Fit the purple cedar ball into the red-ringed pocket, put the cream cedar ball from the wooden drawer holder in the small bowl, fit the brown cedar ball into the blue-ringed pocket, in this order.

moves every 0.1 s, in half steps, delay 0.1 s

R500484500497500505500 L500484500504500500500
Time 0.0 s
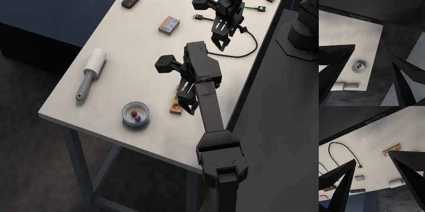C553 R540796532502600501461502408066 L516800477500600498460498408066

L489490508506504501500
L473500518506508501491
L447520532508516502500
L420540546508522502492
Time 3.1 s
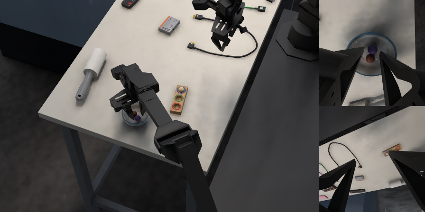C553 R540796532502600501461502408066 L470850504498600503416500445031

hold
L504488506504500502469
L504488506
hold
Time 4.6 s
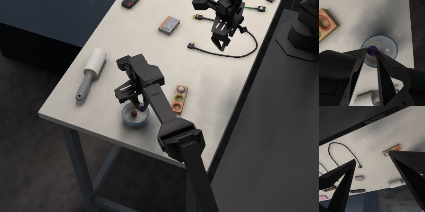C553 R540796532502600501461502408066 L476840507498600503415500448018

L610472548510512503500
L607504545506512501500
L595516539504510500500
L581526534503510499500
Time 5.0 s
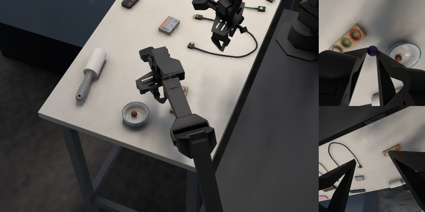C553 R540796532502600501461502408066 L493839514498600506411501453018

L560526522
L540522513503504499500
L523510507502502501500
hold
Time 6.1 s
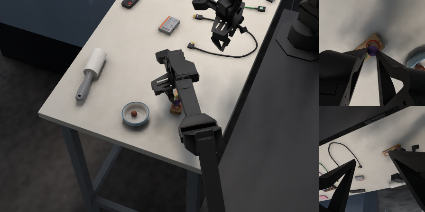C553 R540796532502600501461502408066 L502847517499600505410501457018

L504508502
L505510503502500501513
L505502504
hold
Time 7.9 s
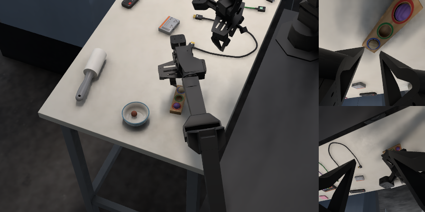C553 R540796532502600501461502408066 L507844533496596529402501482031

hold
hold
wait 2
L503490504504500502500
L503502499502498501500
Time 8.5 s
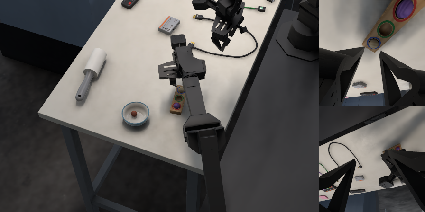C553 R540796532502600501461502408066 L507844534496595530402501483031

L503508499500498500500
L504506500500498500500
L505500503
L505498504
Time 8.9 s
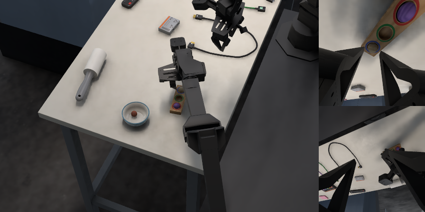C553 R540796532502600501461502408066 L507848533496596528402501482031

hold
hold
L506486505
hold
L506484505504500500469
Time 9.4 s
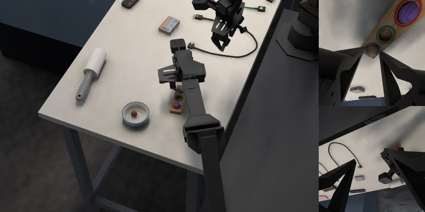C553 R540796532502600501461502408066 L507849533496596527402501481031

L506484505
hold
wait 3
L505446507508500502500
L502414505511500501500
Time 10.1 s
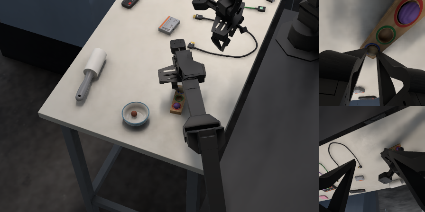C553 R540796532502600501461502408066 L507849533496596528402501481018

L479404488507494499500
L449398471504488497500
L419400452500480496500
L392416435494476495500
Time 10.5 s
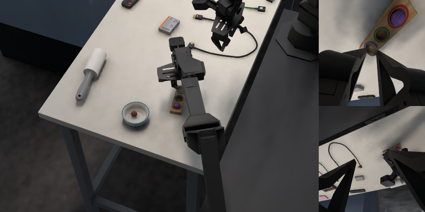C553 R540796532502600501461502408066 L505844530496597525402502480019

L382428426491474496500
L386432423493476497500
L391436421492478498500
L396442421491478500500
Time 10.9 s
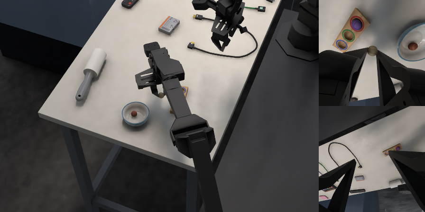C553 R540796532502600501461502408066 L488840518497599516406502466018

L403452425493480501500
L414464434493482501500
L432482452494486499500
L454496471494488499500
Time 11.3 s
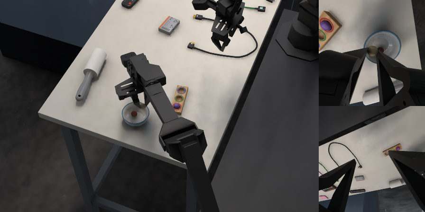C553 R540796532502600501461502408066 L473839507497600507410500456018

L473498487
L487498500
hold
L493482505504498502500
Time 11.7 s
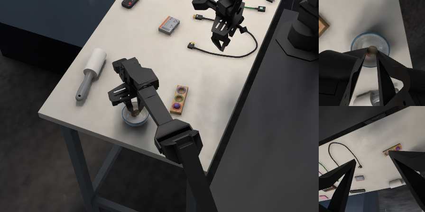C553 R540796532502600501461502408066 L470842503498600503412500453018

hold
hold
hold
L500482509507500503500
L505490507509502504500
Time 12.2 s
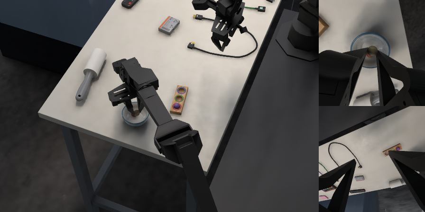C553 R540796532502600501461502408066 L470842503498600502412500453018

L509516504507502503500
L510530503504502502500
L508520506
L507508508504502502510
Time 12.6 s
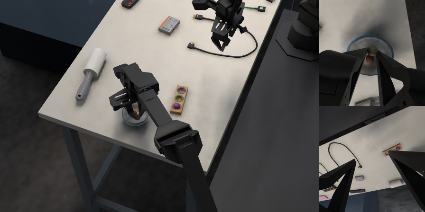C553 R540796532502600501461502408066 L470848503498600502412500453018

L505500507
hold
hold
hold
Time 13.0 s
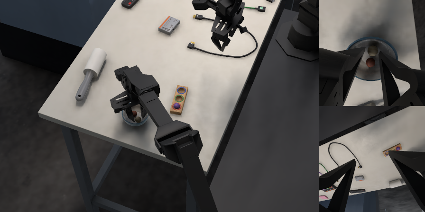C553 R540796532502600501461502408066 L470851503498600502411500454028

L505458509507500503500
L504432511509500504500
L495430511509494504500
L485432517511488505503
L477432529513484506500
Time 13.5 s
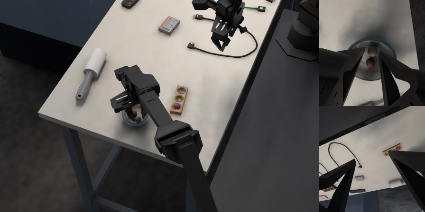C553 R540796532502600501461502408066 L471849503499600501412499452028

L474440536513484506500
L475460534511486505500
L478474527510488503500
hold
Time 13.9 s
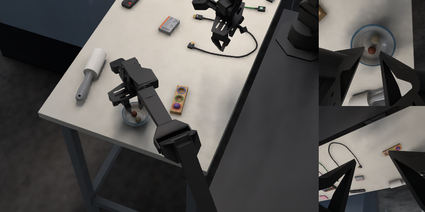C553 R540796532502600501461502408066 L468844507497600505416500446031

hold
L489478508505496503500
hold
hold
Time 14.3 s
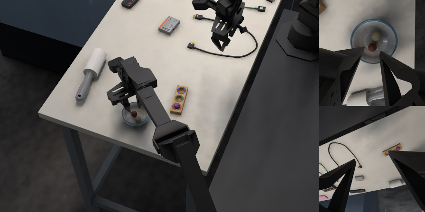C553 R540796532502600501461502408066 L467844508496600506417500444031

hold
hold
L494492508506500501500
L494508508506502501500
L496520509
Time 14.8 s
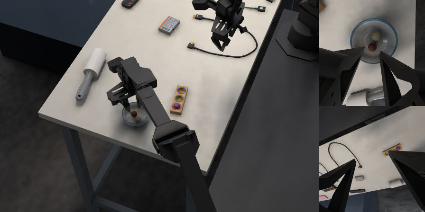C553 R540796532502600501461502408066 L467844509496600506417501444031

L496524505
L496518503
L496510503
hold
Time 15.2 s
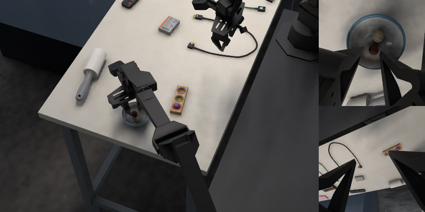C553 R540796532502600501461502408066 L467850509497600507417501444031

L496494503502500501500
hold
L496486503502500501469
hold
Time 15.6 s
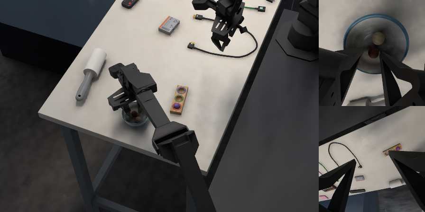C553 R540796532502600501461502408066 L467852509497600506417501444025

hold
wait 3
L493446510509500504500
L496414513512502503500
L510390520515508505500
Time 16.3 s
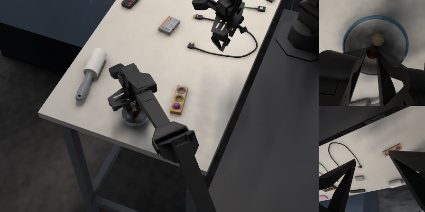C553 R540796532502600501461502408066 L468852508497600505417501444018

L526376528519514507500
L552374540523520509500
L578382555525526508500
L600402565527528508500
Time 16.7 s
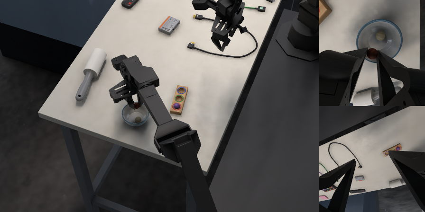C553 R540796532502600501461502408066 L471842511497600509414502449018

L608424572527528508500
L609462570523528507500
L608498561517528506500
L602506560517528506500
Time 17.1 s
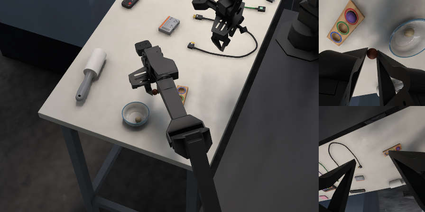C553 R540796532502600501461502408066 L487838521496598519407503463018

L595502561518526509500
L585502558518524509500
L575506551516520508500
L558508541514516507500
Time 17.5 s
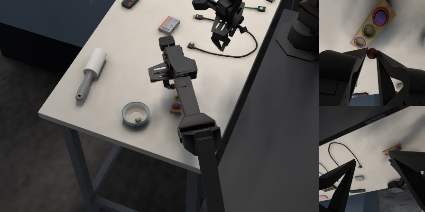C553 R540796532502600501461502408066 L502842529496597526403502476018

L541510526511512505500
L522506515
L510498507504506502500
hold
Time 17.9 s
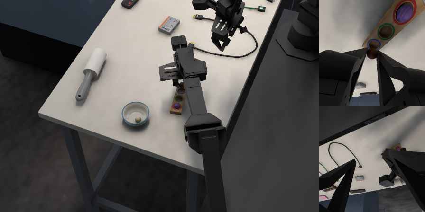C553 R540796532502600501461502408066 L508845533495595530402501482018

hold
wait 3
L494488504504498500500
L488496501503496499500
L486502502
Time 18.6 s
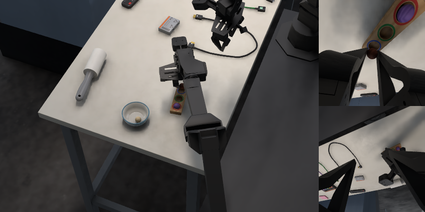C553 R540796532502600501461502408066 L508846533496596529401501483018

L486502502503494499513
L488498503
hold
hold
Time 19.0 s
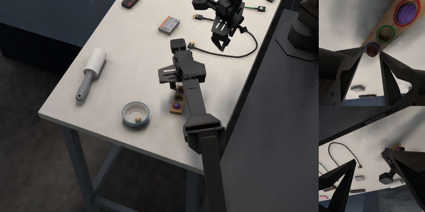C553 R540796532502600501461502408066 L507849533496596529402501481031

hold
hold
L494448508508498502500
L494412508513498502500
L496382494
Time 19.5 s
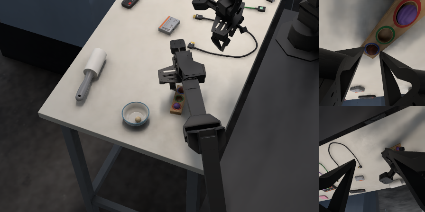C553 R540796532502600501461502408066 L507849532495596528402501481031

L500358478513500502500
L501344461
L502354450
L503376453
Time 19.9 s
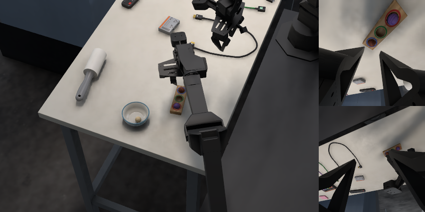C553 R540796532502600501461502408066 L508835529495595529402501481031

L501396461
L499422475
L498440486
hold
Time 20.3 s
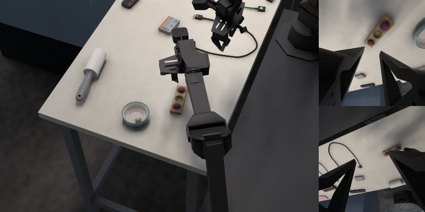C553 R540796532502600501461502408066 L509826523495595530402501481031

hold
hold
L496454498508500502500
hold
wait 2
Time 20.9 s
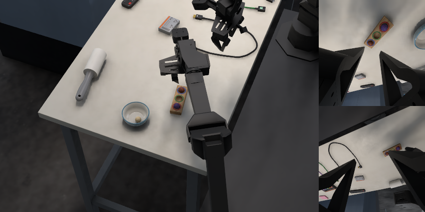C553 R540796532502600501461502408066 L509826522495596529402501481031

hold
hold
hold
hold
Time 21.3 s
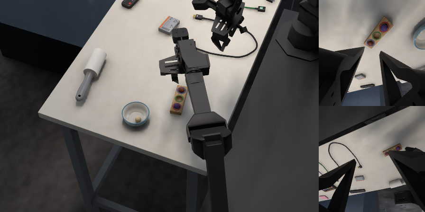C553 R540796532502600501461502408066 L509826522495596529402501481031

hold
hold
hold
hold
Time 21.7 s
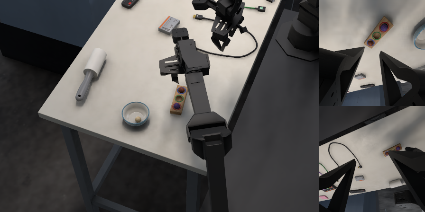C553 R540796532502600501461502408066 L509826522495596529402501481031

done
